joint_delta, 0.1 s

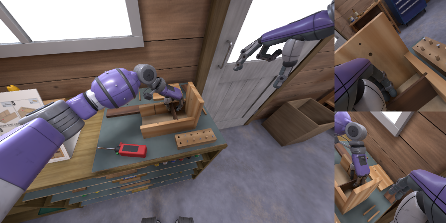R joints 114 75 -60 118 97 -79 11, 443 -249 336, 1 0 -100, 82 57 1, 93, tips 15 -7 124, 24 101 125, 6 100 126, -10 41 66. L joints 88 23 -67 82 84 -62 -34, 536 -32 94, 4 -4 -100, -14 99 -5, 24, tips 15 -27 124, 24 -66 125, 7 -67 126, -10 -40 66. Torso joints 440. Base. Head 0 49. Camera 161 0 500, 66 0 -75, 0 -100 0

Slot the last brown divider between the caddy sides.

Rt500500500i500500500m500500500r500500500 L513502506509504486512500t500499500i500500500m500500500r500500500 B500500500 E499499
